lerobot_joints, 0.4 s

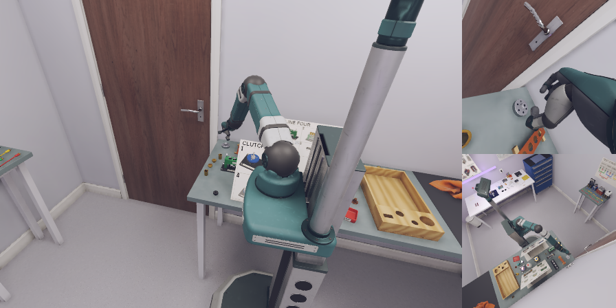R joints 67 63 81 -15 -8, 347 -657 108, 2 -26 -97, 47 -85 24, 23, tips 16 20 107, 17 73 108, 7 44 74. Torso joints 766. Base. Camera 133 655 859, 11 -83 -55, -98 -17 6
{"j1.pos": 67.3, "j2.pos": 63.2, "j3.pos": 80.9, "j4.pos": -15.2, "j5.pos": -7.6, "grip.pos": 24, "thumb_x.pos": 16.3, "thumb_y.pos": 20.4, "thumb_z.pos": 106.6, "index_x.pos": 16.7, "index_y.pos": 72.7, "index_z.pos": 107.9, "middle_x.pos": 6.6, "middle_y.pos": 43.7, "middle_z.pos": 74.2, "t1.pos": 765.8, "forward.pos": 0.0, "left.pos": 0.0, "turn_left.pos": 0.0}

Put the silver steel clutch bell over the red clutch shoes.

{"j1.pos": 68.4, "j2.pos": 78.6, "j3.pos": 52.2, "j4.pos": 6.6, "j5.pos": -14.7, "grip.pos": 24, "thumb_x.pos": 16.3, "thumb_y.pos": 20.7, "thumb_z.pos": 106.9, "index_x.pos": 16.7, "index_y.pos": 72.8, "index_z.pos": 108.0, "middle_x.pos": 6.7, "middle_y.pos": 43.7, "middle_z.pos": 74.3, "t1.pos": 765.8, "forward.pos": 0.0, "left.pos": 0.0, "turn_left.pos": 0.0}
